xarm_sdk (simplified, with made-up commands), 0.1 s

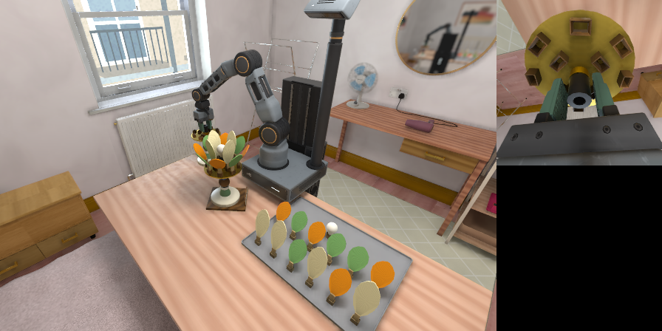R 159 -417 1017, -1 1 -100, 100 -4 -1, 37. Base. Camera 859 657 1573, -58 -61 -54, -72 70 -1
arm.set_servo_cartesian([158.7, -417.3, 1017.2, -179.3, -0.5, 87.5])
arm.set_gripper_position(339)
base.move(0.0, 0.0, 0.0)

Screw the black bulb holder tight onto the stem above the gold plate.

arm.set_servo_cartesian([158.7, -417.4, 1017.3, -179.3, -0.5, 87.6])
arm.set_gripper_position(5)
